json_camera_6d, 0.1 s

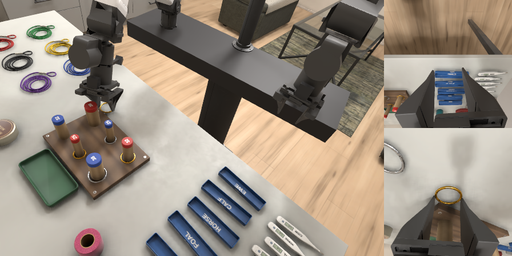R -266 -69 757, -22 87 44, 96 27 -4, 44. L 250 -34 628, -29 75 59, 79 54 -30, 48. Camera 574, 14 -65 -75
{"right": {"position": [-0.266, -0.069, 0.757], "rotation": [0.156, -0.418, 0.895, 0.963, 0.266, -0.043], "gripper": 0.044}, "left": {"position": [0.250, -0.034, 0.628], "rotation": [0.549, -0.379, 0.745, 0.786, 0.539, -0.304], "gripper": 0.048}}

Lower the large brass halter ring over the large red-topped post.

{"right": {"position": [-0.266, -0.069, 0.757], "rotation": [0.157, -0.420, 0.894, 0.963, 0.266, -0.044], "gripper": 0.034}, "left": {"position": [0.250, -0.034, 0.628], "rotation": [0.549, -0.378, 0.745, 0.785, 0.539, -0.305], "gripper": 0.048}}
